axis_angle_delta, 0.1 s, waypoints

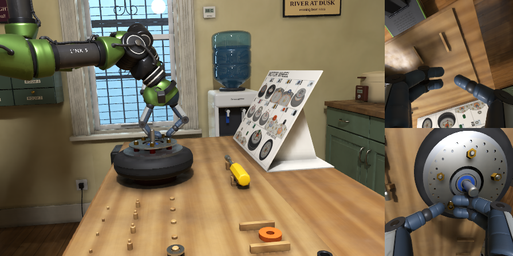R 472 23 109, 0 -1 -100, -99 -11 0, 12, tips 0 -15 129, 12 14 130, -12 14 130. L 444 360 169, 0 0 -100, 49 87 0, 16, tips 0 17 129, 12 -16 131, -12 -16 131. Base. Camera 486 -800 284, 7 98 -18, 100 -8 -4

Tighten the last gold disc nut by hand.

right position: 0.0 0.0 -0.1; rotation: 0.99 0.12 -0.07 0.6; gripper: 0.4; thumb: 0.0 0.4 0.0; index: 0.0 -0.4 0.0; middle: 0.0 -0.5 0.0
left position: 0.0 0.0 0.0; rotation: 0.52 0.71 -0.47 0.2; gripper: 1.6; thumb: 0.0 0.0 0.0; index: 0.0 0.0 0.0; middle: 0.0 0.1 0.0
base: 0.0 0.0 0.0
